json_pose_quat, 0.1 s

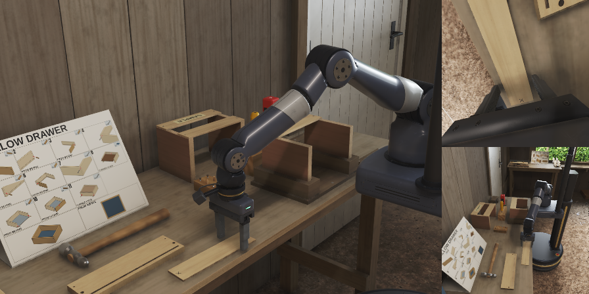R 261 593 21, 0 -1 -100, 100 -8 0, 71. Base. Camera -505 1462 714, 63 -69 -36, -75 -66 -3
{"arm": {"position": [0.261, 0.593, 0.021], "rotation": [0.003, 0.736, 0.677, -0.001], "gripper": 0.071}, "base": [0.000, 0.000, 0.000]}

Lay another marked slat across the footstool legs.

{"arm": {"position": [0.261, 0.593, 0.013], "rotation": [0.002, 0.736, 0.677, 0.000]}}
